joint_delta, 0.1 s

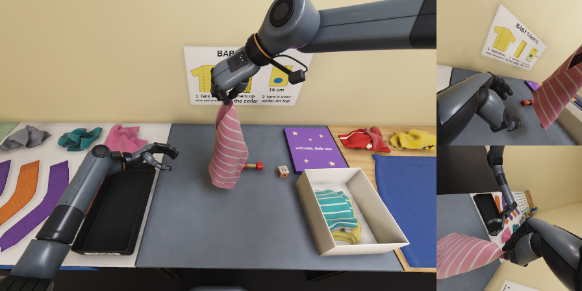R joints 117 66 -115 99 -30 40 91, 551 -23 455, 42 4 -91, -26 96 -7, 0, tips 14 39 123, 24 49 124, 6 52 126, -13 48 121. L joints 6 32 -4 92 96 -60 4, 549 176 187, -18 -90 -41, -98 19 0, 50, tips 17 -13 124, 27 -80 125, 6 -80 125, -16 -81 121. Torso joints 776. Base. Head 0 49. Camera 128 0 748, 66 0 -75, 0 -100 0

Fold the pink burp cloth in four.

R470510528498513519435501t508535483i498479490m500486493r500500500 L507498498488502496492500t500500500i500500500m500500500r500500500 B500500500 E500500
